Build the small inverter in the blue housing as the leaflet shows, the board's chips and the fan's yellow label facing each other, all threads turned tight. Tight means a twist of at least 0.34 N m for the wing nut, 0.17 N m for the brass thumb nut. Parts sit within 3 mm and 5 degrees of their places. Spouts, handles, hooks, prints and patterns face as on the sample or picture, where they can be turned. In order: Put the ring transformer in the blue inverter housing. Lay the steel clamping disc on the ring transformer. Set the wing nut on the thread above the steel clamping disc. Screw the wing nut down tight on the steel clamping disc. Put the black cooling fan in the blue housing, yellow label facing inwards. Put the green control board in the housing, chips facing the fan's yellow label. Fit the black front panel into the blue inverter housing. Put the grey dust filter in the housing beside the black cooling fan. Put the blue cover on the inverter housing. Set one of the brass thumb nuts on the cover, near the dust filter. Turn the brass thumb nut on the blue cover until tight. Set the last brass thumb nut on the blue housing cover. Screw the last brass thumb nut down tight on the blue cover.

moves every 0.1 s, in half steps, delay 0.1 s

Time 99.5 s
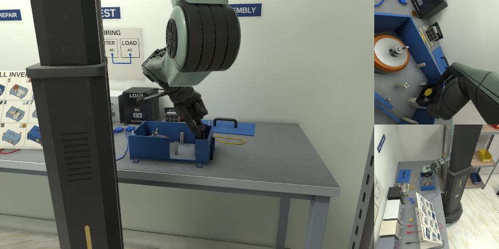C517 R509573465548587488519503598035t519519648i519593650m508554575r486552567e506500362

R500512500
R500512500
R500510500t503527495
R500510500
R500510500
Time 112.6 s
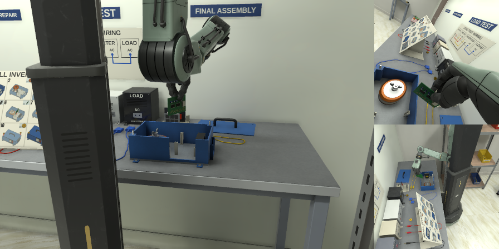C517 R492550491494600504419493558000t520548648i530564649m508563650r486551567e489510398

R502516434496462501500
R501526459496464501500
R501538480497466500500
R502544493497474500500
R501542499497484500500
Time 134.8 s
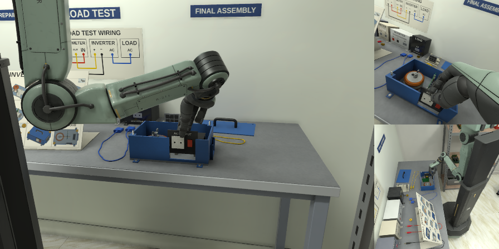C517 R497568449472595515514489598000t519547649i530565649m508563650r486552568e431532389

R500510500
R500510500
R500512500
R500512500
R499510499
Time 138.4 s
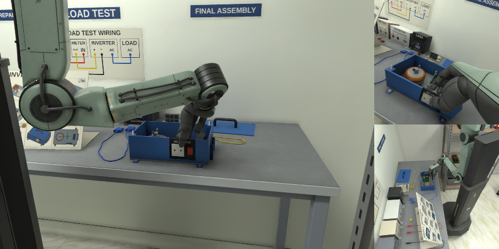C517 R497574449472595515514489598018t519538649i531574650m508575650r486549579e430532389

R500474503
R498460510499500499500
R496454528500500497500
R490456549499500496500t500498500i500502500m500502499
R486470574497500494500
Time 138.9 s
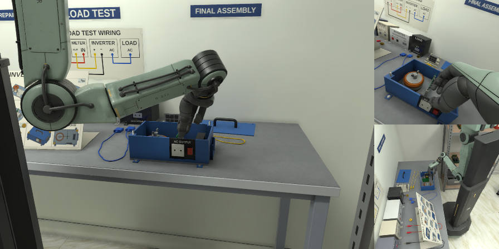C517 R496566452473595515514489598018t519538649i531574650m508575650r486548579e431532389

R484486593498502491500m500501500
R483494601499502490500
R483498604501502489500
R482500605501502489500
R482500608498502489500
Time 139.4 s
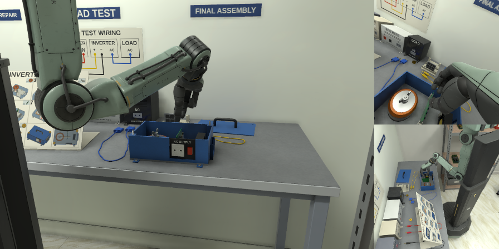C517 R492562477481598512514491599021t519536649i531576650m509576650r486548579e438532389

R482502608498504489500
R480502609501502489500
R482504608501502489500
R483504607501502489500
R483506607499502490500
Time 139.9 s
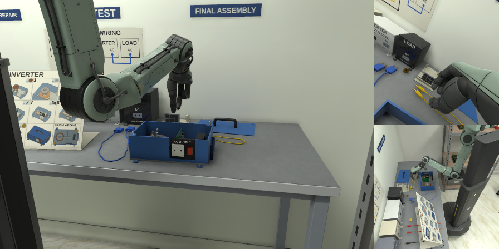C517 R487563507492599509515493599021t519536649i531576650m509576650r486548579e447531402

R483508601499502490500
R486514580499502490500
R491520556499502493500
R497518532
R501514513
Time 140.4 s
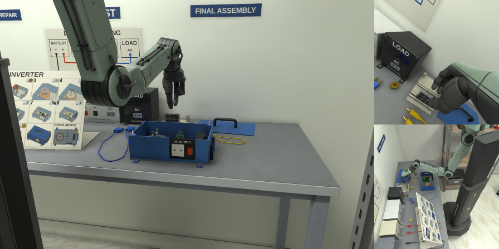C517 R483566531500600506516494599021t519536649i531576650m509576650r486548579e451528419

R503508503501500499500
R500504500
hold
hold
hold
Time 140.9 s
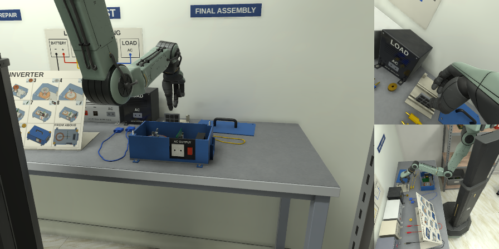C517 R483568533501600507516493598021t519536649i531576650m509576650r486548579e451527420

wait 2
R500504500
R500510500
R501522499
R501532499
R500532500
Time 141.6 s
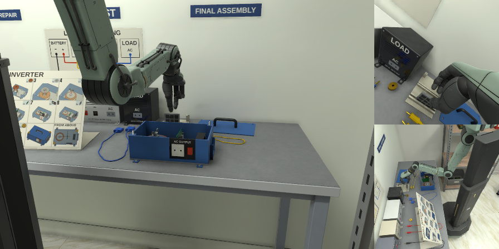C517 R483570533501600507516493598021t519536649i531576650m509576650r486548579e451528419

R500526500
R500516500
R500506500
hold
hold
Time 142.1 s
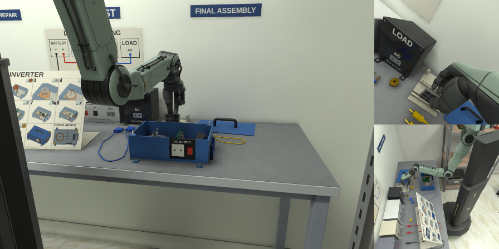C517 R483576533501600507516493598021t519536649i531576650m509576650r486548579e451528419

Rt500504500i500497500m500496500
Rt500505500i500496500m500495500
Rt500505500i500496500m500495500
Rt500505500i500496500m500495500
Rt500504500i500496500m500495500
Rt500504500i500496500m500495500
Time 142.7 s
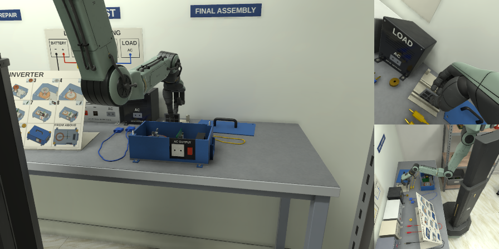C517 R483576533501600507516493598010t519542649i531571650m509570650r486548579e451528419

Rt500505500i500495500m500494500
Rt500502500i500495500m500498500
Rt500500499i500495500m500500499
Rt501505498i499499499m499496498
Rt501512497i499498499m499493498r500500498
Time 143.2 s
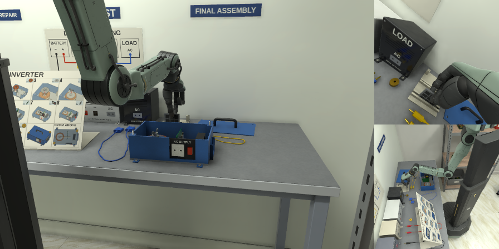C517 R483576533501600507516493598003t519544649i531565650m509566650r486548579e451528419

Rt502517495i498495498m499492497r500500496
Rt502517494i498494497m499492496
Ri498493497m499491495r500500496
Rr500500497
Rt502516495r500500497
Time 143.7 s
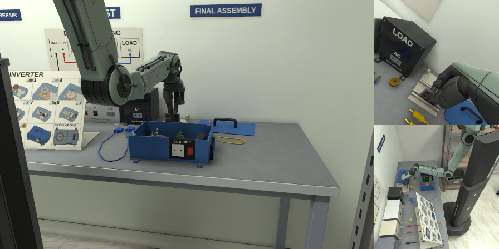C517 R483576533501600507516493598000t519546648i530565649m508565650r487548575e451528419

Rr500501497
R500498500
R500494500r500501497
R500484500500502500500
R500472500500506500500r500501498
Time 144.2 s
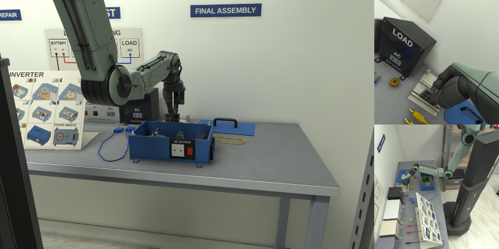C517 R483576533501600507516493599000t519546649i530565650m508565650r486550570e451528419

R500460500500514500500
R501454499500522500500t501516495i499493498r500502499
R506454489500530500500
R513460475500534500500
R521466457500536500500
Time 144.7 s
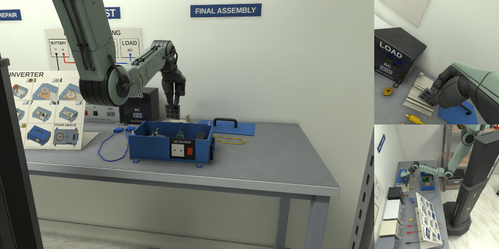C517 R484565532502600507532493594000t519546649i530566650m508565650r486552568e450528419

R533472438500538500500
R541476426499538499500
R544478420499538499500
R545480419497538500500
R545482419497536500500
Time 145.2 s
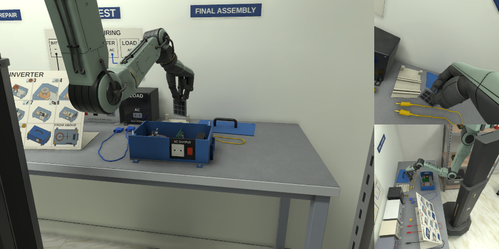C517 R493557515505600506564492577000t519546649i530566650m508565650r486552568e447530409

R547484417499536499500
R545488416499538499500
R545492416497538500500
R545496416497538500500
R545502416497538500500
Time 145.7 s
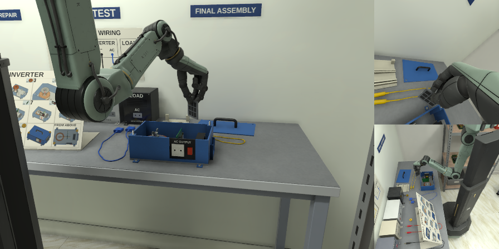C517 R506553492506600504587492549000t519546649i530566650m508565650r486552568e444532399

R545502419497538500500
R544502420497538500500
R541504426499538499500
R533510441499538499500
R523516460497538500500
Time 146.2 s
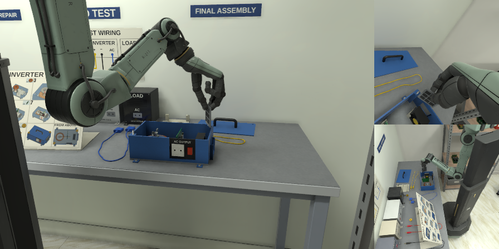C517 R518553469507600502599493514000t519546649i530566650m508565650r486552568e441532393

R515522478497534500500
R506530492497528500500
R500534497499520501500
R500528500500512500500
R500520500
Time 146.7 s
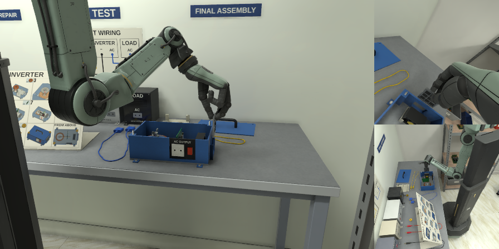C517 R521560463507600499599493485000t519546649i530566650m508565650r486552568e443532395

R500510500500502500500
R500504500t500515495i499493497
hold
hold
hold
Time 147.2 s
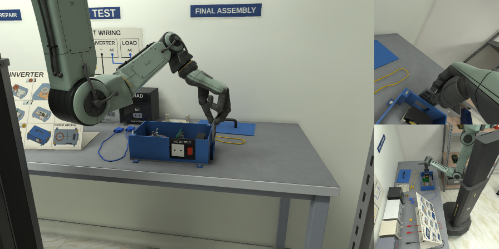C517 R521562463507600499598493482000t519546649i531565650m508565650r486552568e443532395

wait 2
R499500501
R499502501500498500500
R496502501
R494504503500496503500
R494506503
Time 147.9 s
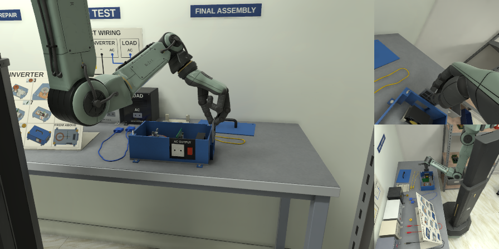C517 R521563463507600499598493483000t519546649i531565650m508565650r486552568e442532395

R497508500
R500510500
R500512500
R499512499
R500510500
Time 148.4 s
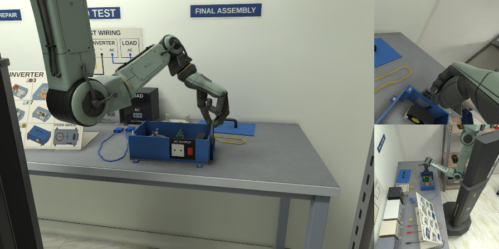C517 R520565464506600499599494485000t519546649i531565650m508565650r486552568e442532394

R500510500
R500512500
R500510500
R500508500
hold
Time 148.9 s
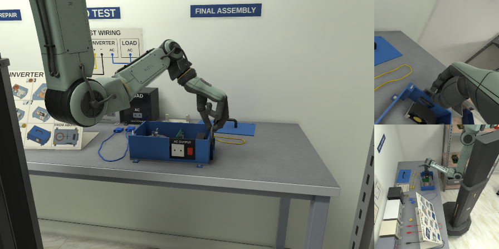C517 R520568464506600499599494485000t519546649i531565650m508565650r486552568e442532394

hold
R500500500
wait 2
R497500500
R496500501t500511496i499495498m500493497
R496498501501500504500t500504499i500498499m500498499
R496498501502500509500t500499500i500500499m499500500
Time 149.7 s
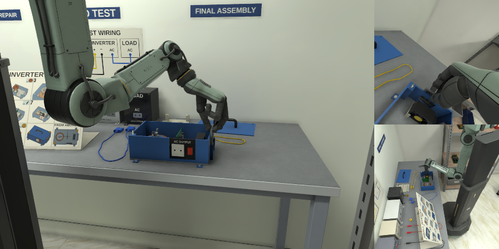C517 R520569464506600499599494485000t519546649i531566650m508565650r486552568e441532393

R494498503502500511500i499500500m499500500
R493498501502502517500t500498500i499500500m500500499
R496500501502502520500
R496502501503500521500t500496500i500500499m500500498
R496506501504502523500t500494500i500503499m500503498r500499503
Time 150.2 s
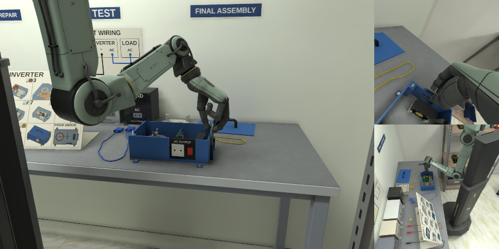C517 R519569464493600501598507484007t519544649i531571651m508570651r486552568e444532396

R496510501504502523500t500492500i500507498m500506498r500499506
R496512501503500519500i499506498m500505498r500499506
R497514500502500514500i499504499m500504499r500499506
R501514501501502510500t501499500i499502500r500498505
R503514500m500499500r500498504
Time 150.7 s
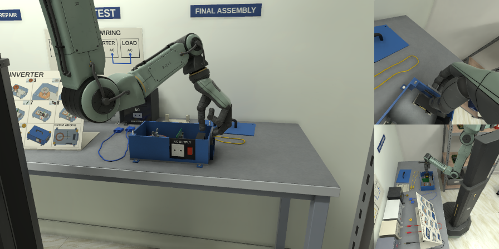C517 R517571464476597504595525483024t519536649i530580649m508579649r487550575e447532400

R501512499500500503500i500499501r500499503
R500510500i501497501m500498501
R500508500m500498501
R500508500
R504506499i500498500m500498500
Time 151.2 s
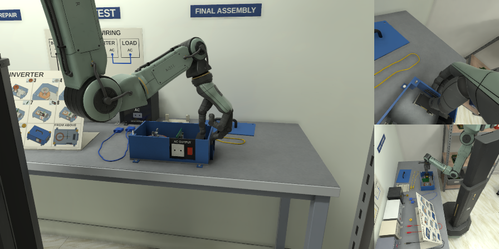C517 R518574464473596505595528483023t520536649i531578650m508578650r487549580e448531400

R507504499
R509500498
R510496496
R507496499m500501500
hold
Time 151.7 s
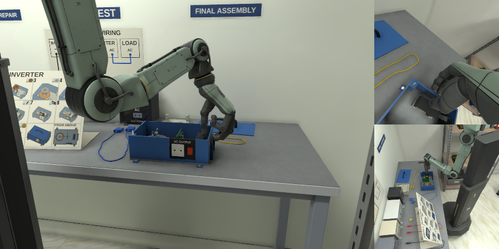C517 R520575464473596505595528483021t520536649i531576650m508576650r487549580e449531401

R500500500
hold
R500498500
R500492500
R500480500
R500458500
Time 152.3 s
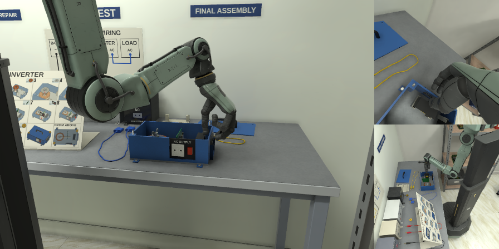C517 R520574464473596505595528483022t520536649i531576650m508577650r487549580e449531401

R500440500
R500444500
R500458500
R500478500
R501492501
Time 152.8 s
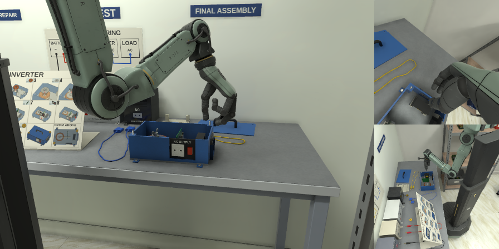C517 R520561464473596505595527483022t520536649i531576650m508577650r487549580e452531404

hold
R500500500
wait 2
Rt500498500i500503501
Rt499488502i500515503m500508502r500499506
Rt499472502i499532502m499523503r499501528
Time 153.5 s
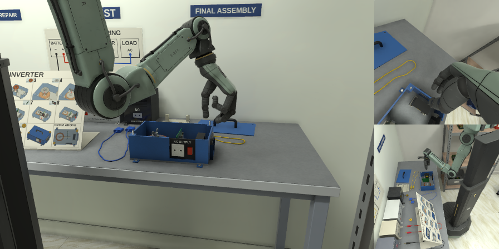C517 R520560464473596505595528483022t520535649i531577650m508577650r487549580e452531404

Rt501464500i497536499m498535501r497532558
Rt501466497i496531496m497536498r498563556
Rt501478496i498518496m498526497r498572531
Ri499508498m499513498r500538508
Rt500496499r500518498
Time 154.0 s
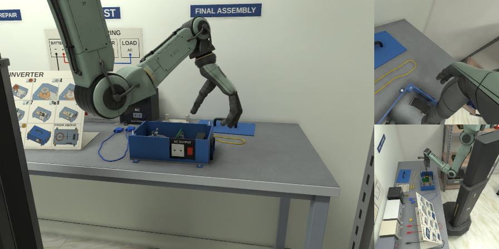C517 R520560464473596505595528483112t520491649i527623650m506621651r484606647e452531404

Rr500508498
hold
hold
R500500500501498499500
R500500500500492497500t500507501i500497501m500497500r500497500
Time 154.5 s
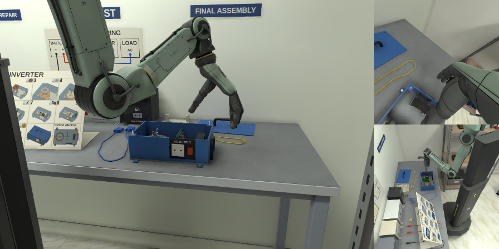C517 R520560464473596505595528483115t520487647i527625649m505626650r484626645e452531404

R499500501500484497500t500511501i500494501m500494500r500493500
R501500507500476497500t500512501i500491501m500491500r500491500
R503500516499470496500t500511500i500491500m500490500r500490500
R507500532499466493500t500510500i500491500m500489500r500490500
R513500553502464493500t499510500i500490500m500489500r500489500
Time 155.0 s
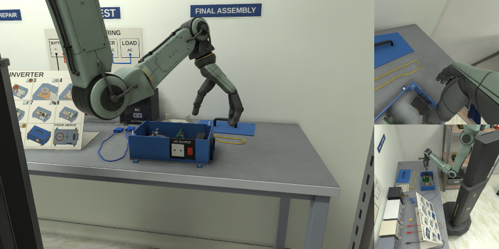C517 R521560465475597500597525500095t520501649i527615650m505616650r484616645e451531403

R518500570502464493500t500511500i500490500m500489500r500489500
R521500580502464493500t500511500i500490500m500490500r500490500
R522498588503462494500t500510500i500490500m500490500r500490500
R524498589505462493500t500509500i500490500m500490500r500490500
R522500588505464493500t500508500i500489500m500489500r500489500
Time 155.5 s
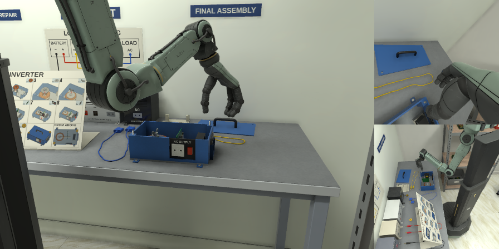C517 R526560485483598493592519535062t520518649i527599650m506599650r484598645e458528412

R522502588505464493500t500508500i500489500m500489500r500489500
R522504588506464495500t500502500i500494500m500495500r500495500
R522508588506464495500t500502500i500495500m500495500r500496500
R524512589507464493500t500499500m500499500
R524512589509464495500t500505499i500495499m500498500
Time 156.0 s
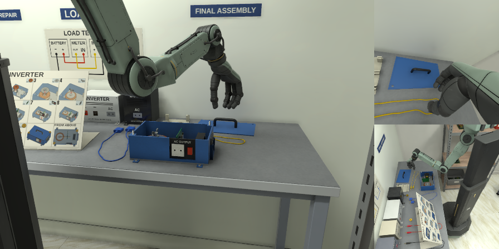C517 R532561509491599491574513566040t520526649i527585650m506585650r484585645e467522426

R523512585507464496500t500502500i500499500
R523512582507464496500t500503500i500498500
R522514575509462495500t500500501i500501500
R517518558510462496500t500501500
R509522537509466498500
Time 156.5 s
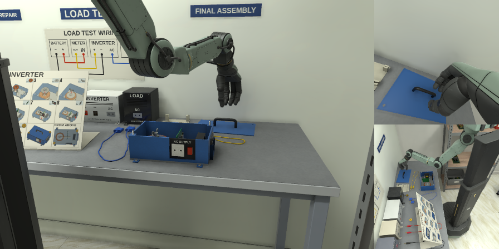C517 R539565533498600494546506588034t520530649i527581650m506584650r484584645e478512439

R505528517509470498500
R503534506507474499500t500499500
R503536500504482499500
R501528499503490500500
R499520499
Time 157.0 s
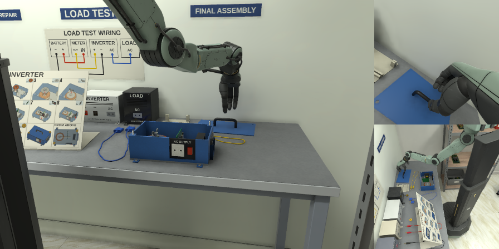C517 R541573538500600499521501598034t520530649i527583650m506583650r484584645e484507443

R500510500
R500502500500498500500
R500500497
hold
R500500500
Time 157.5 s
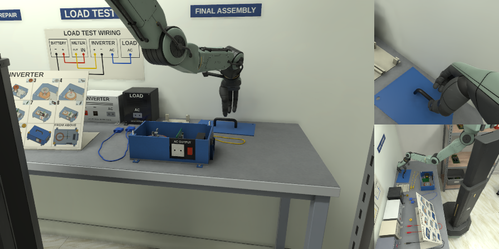C517 R541576538500600500518500598035t520529649i527583650m506583650r484584645e485506443

hold
hold
R500504500
R499510501
R499520501
R499530501
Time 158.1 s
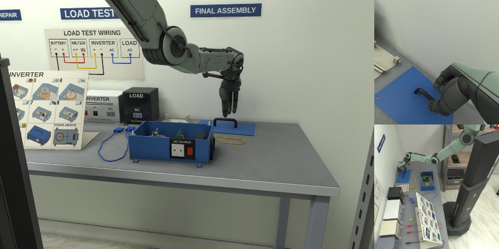C517 R540577538500600500518500598035t520529649i527583650m506583650r484584645e485506443

R500530500
R500524500
R501514499
hold
R500500500
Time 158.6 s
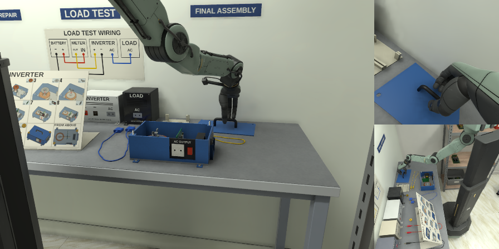C517 R540584539500600500518500598035t520529649i527583650m506583650r484584645e486504445

Rt500502500i500498500m500498500r500498500
Rt500505500i500495500m500495500r500495500
Rt500505500
Rt500505500i500495500m500495500r500495500
Rt500504500i500495500m500495500r500495500
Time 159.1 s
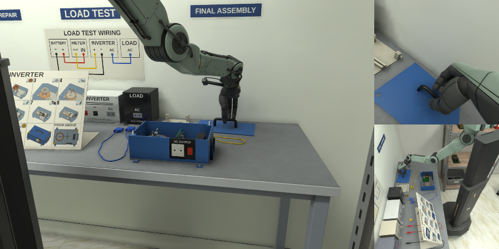C517 R540584539500600500518500598025t520534649i527578650m506579650r484579645e486504445

Rt500504500i500495500m500495500r500495500
Rt500504500i500495500m500495500r500495500
Rt499505500i500495500m500495500r500495500
Rt499502500i500495500m499495500r500495500
Rt500499500i500494500m499495500r500495500
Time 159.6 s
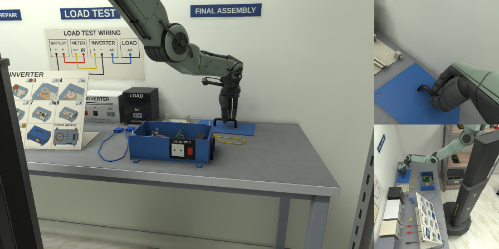C517 R540584538500600500518500598012t520539649i527570650m506571650r484571645e486504445

Ri500496500m500495500r500495500
Ri500500499m500494500r500495500
Rt500504499i500497499m500499499r500494500
Rt501513496i500492497m500498498r500495500
Rt502522493i500487496m501496497r500497499
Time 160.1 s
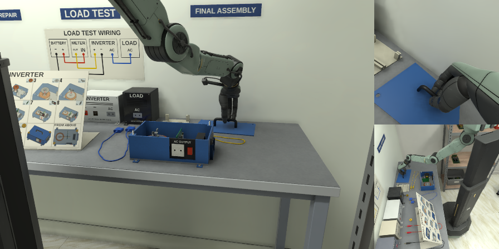C517 R540584539500600500518500598009t520538649i527568650m505566650r484563646e486504445

Rt502527491i499484494m501493497r501495498
hold
Ri499484494r501495498
hold
R500500500500502500500
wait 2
R496496496
